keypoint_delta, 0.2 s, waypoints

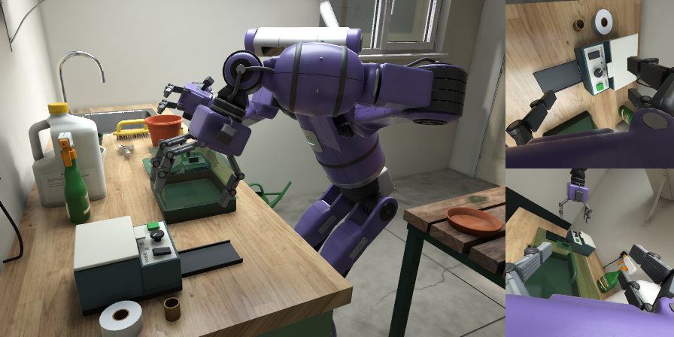R -191 219 1006, -3 8 -100, -90 -44 -1, 128. L -118 289 606, -42 89 -18, -81 -46 -36, 128. Camera 451, 0 36 93, 100 0 0

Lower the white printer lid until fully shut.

R500500500499501500499501500 L505497503498498498497500497
